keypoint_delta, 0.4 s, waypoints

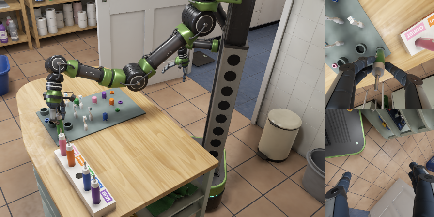R 140 1047 1794, -36 93 4, -92 -36 11, 126, tips 0 -75 146, 12 74 147, -12 74 147. L -386 864 1064, 1 100 5, -6 5 -100, 18, tips 0 18 145, 12 -17 147, -12 -17 147. Base. Camera 1806, 4 59 81, 100 -6 0

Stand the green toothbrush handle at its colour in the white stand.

R500500500500500500500500500i500500500m500500500 L502480500501499515499501485t500483493i500515494m500514495 B500500500
